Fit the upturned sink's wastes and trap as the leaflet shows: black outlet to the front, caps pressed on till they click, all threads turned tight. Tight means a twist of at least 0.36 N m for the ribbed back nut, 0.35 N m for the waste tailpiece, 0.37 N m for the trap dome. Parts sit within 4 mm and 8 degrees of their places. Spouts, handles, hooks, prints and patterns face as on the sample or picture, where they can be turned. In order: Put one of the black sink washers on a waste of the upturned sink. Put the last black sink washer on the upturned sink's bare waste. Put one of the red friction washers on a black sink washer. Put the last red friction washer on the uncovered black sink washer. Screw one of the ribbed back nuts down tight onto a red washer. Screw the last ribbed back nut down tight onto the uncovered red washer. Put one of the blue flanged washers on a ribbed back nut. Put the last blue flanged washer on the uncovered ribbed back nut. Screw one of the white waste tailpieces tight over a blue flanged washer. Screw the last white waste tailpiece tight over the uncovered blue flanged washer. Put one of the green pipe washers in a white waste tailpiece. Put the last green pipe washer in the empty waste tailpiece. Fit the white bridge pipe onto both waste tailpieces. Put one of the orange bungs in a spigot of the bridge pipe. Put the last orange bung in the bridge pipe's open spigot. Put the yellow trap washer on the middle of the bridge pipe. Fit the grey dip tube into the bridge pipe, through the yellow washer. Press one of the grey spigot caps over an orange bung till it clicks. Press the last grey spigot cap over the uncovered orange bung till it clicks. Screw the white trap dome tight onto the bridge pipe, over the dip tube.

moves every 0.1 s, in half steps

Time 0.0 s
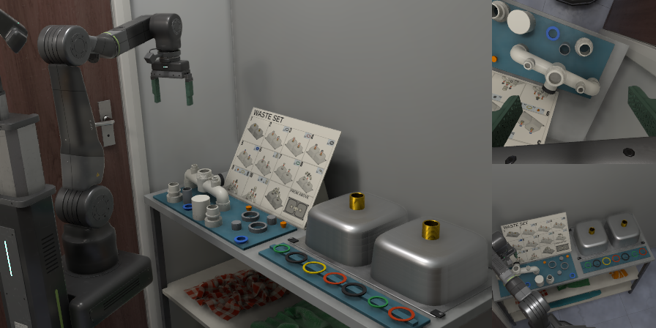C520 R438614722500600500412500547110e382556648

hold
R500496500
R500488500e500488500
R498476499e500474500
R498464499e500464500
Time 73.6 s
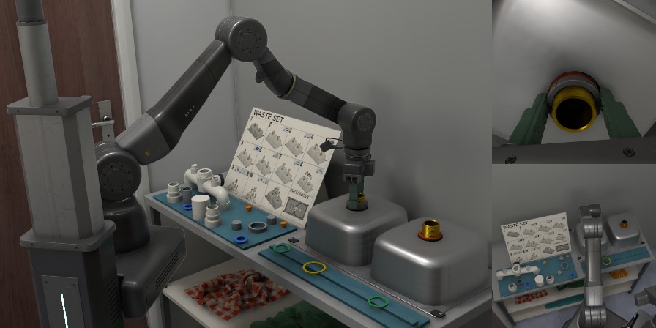C520 R566669638500600500532500595052e494553623

hold
hold
hold
R498498499500524500500
R500498497500552500500
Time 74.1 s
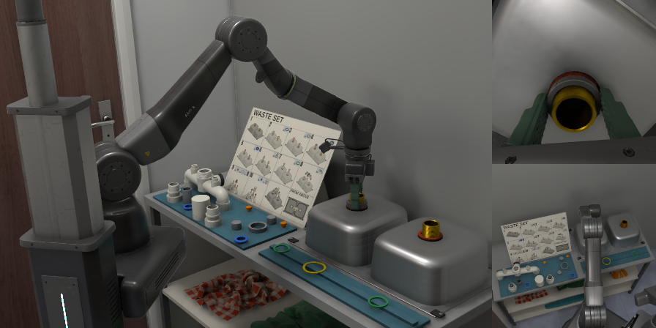C520 R566669638500600500533500595052e494554623

R500498497500568500500
R498498499500572500500
R498498499500574500500
R498498499500568500500
R498498499500542500500
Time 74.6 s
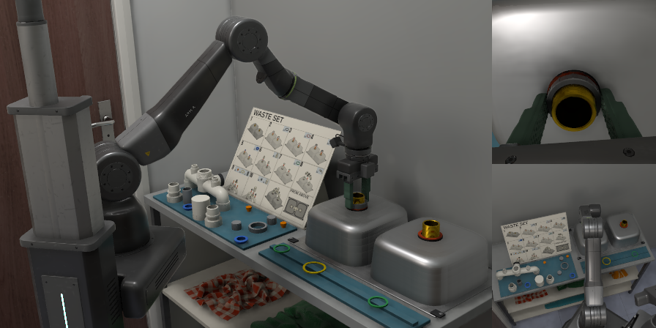C520 R566669638500600500580500560053e494554623

hold
hold
R498498499498508499512
hold
R498498499500508500500
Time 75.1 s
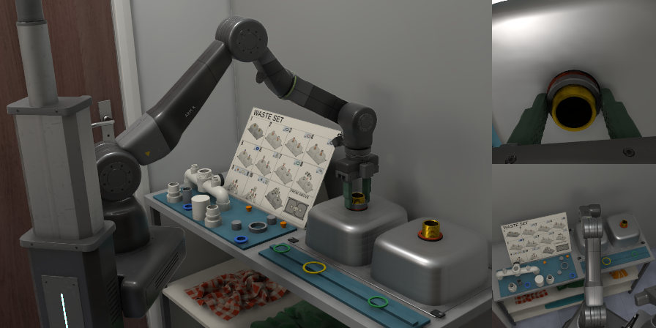C520 R566669638500600500583500556052e494554624

hold
hold
hold
R497494500
R497480500
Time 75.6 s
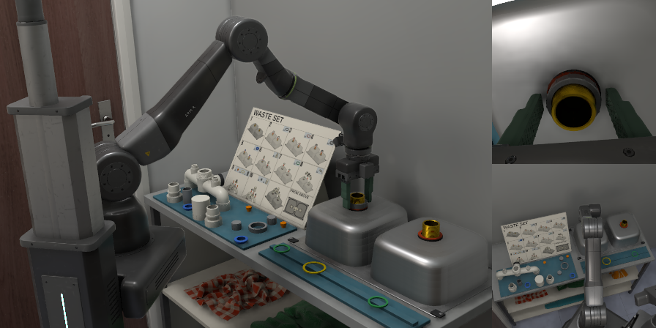C520 R566669638500600500585501553065e494554623

R496462499
R490452500500494500500
R478454506500484500500
R449470516500468500500
R421488527500454500503
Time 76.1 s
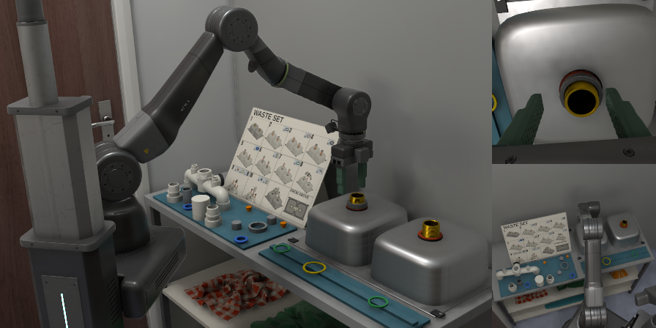C520 R561659640500600500577501564065e487546623

R402504535500444500500
R392516538500438500500
R392522538500434500500
R393526536502430501500
R393532536502430501500
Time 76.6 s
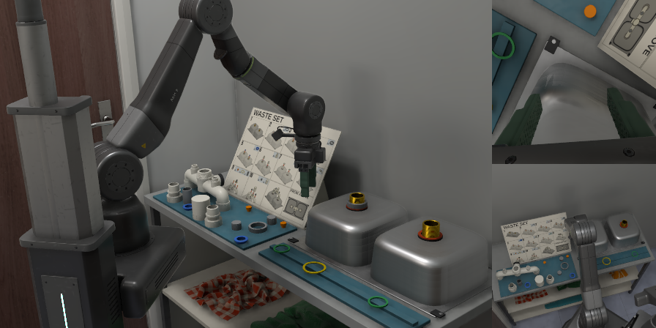C520 R532664650500600500526500597068e473537628

R393536536500432500500
R396542536500432500500
R401548532500434500500
R414558529500440500500
R430566524502446501500
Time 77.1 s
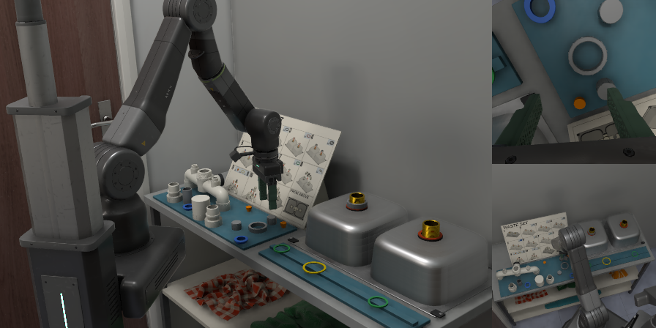C520 R505677660501600500463501593068e464538640

R456558514500460503500
R481542505500476500500
R493522499500488500500
hold
hold
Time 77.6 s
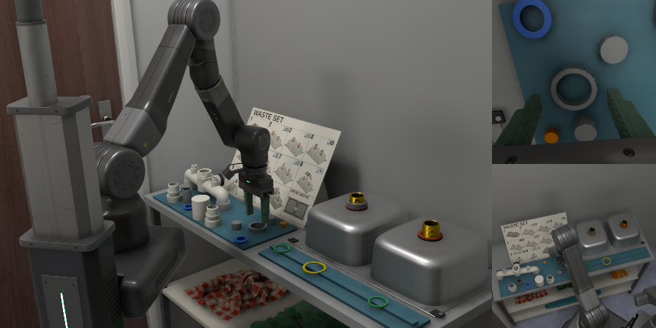C520 R499687662500600499443500582068e465543647

hold
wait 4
R500498497
hold
hold
hold
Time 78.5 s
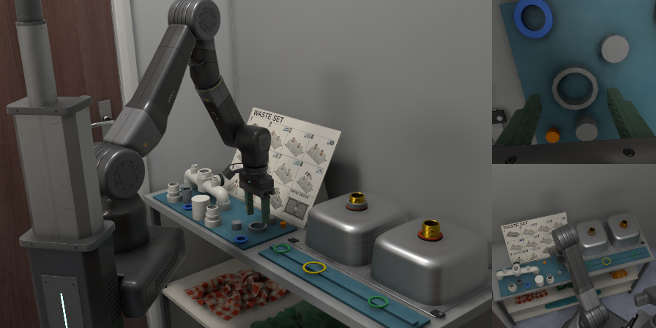C520 R499687662500600499444500583068e465543647

R496516499
R496532499
R497534500
R498528499
R497516498
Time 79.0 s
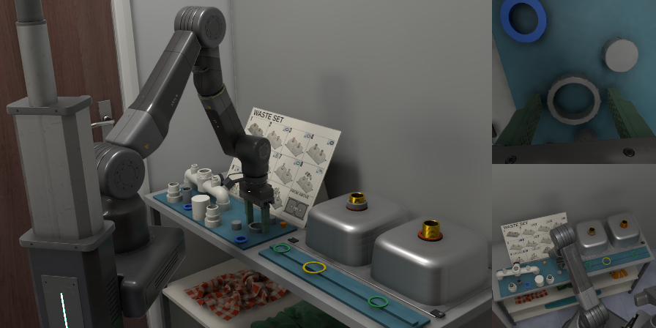C520 R499695662500600499444500583068e468549651

R498506499501500498476
hold
hold
hold
hold
hold
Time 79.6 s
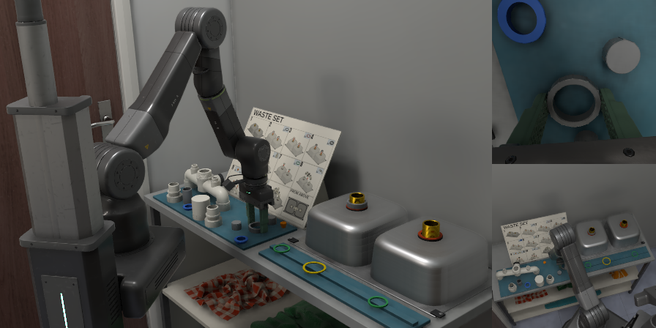C520 R499695662500600500444500583053e469549651

R498494499500498500500
R500474497500494500500
R502448494500486500500
R513424487500472500500
R530410478500458500500
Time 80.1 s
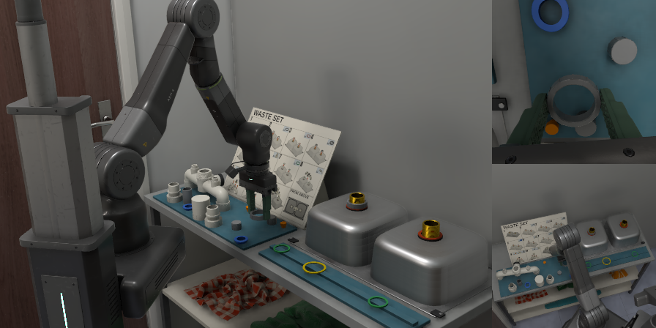C520 R501682660500600500431500572053e465542645

R552410462500448500500
R571420449500442500500
R584436438500440500500
R592452434498438499500
R596462433498436499500
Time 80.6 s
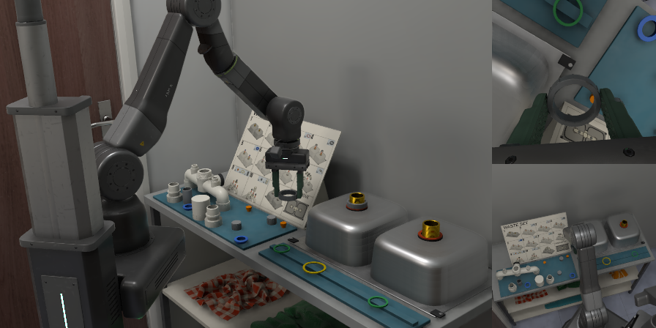C520 R524664645500600500403500523053e467533627

R597470431498434499500
R598478429500434500500
R598484429500434500500
R598488429500434497500
R598490429500434497500
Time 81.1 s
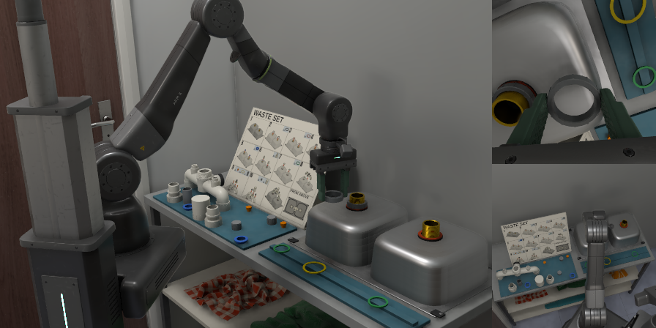C520 R552659625500600500408500461053e481538616

R599492428498434499500
R601494429498434499500
R600494431501436498500
R598494429501438498500
R599494428500438497500
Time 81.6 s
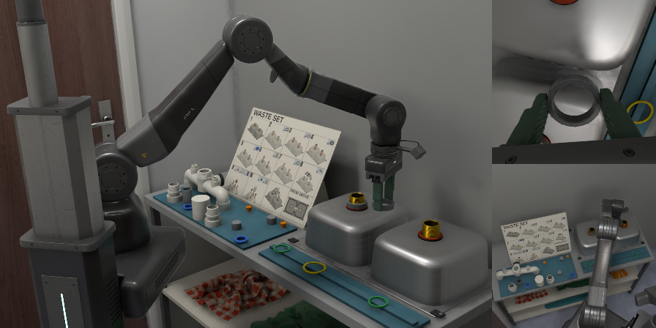C520 R580657605500600500447500415053e498551606

R598496429498440499500
R592500435500446500500
R581506442501454498500
R556512460500468497500
R529516479500482497500
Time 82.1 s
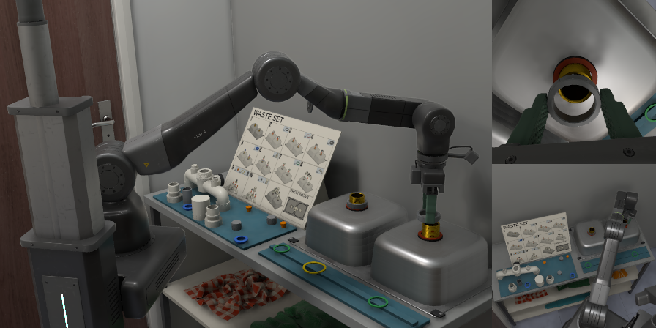C520 R601660590500600500487500401053e512572598

R511510493
R501502498500498500500
hold
hold
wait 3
R496498502
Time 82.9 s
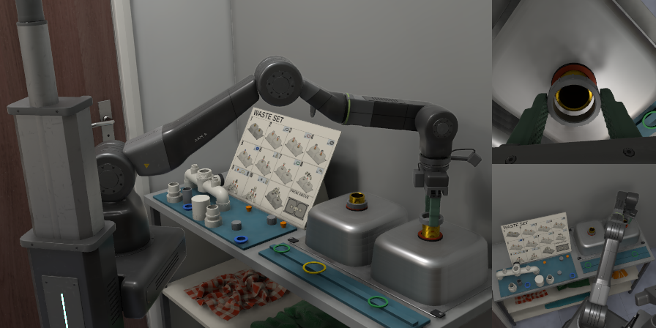C520 R602661590500600500489500401053e514574598

hold
hold
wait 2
R498502499
R498504499
R498508499
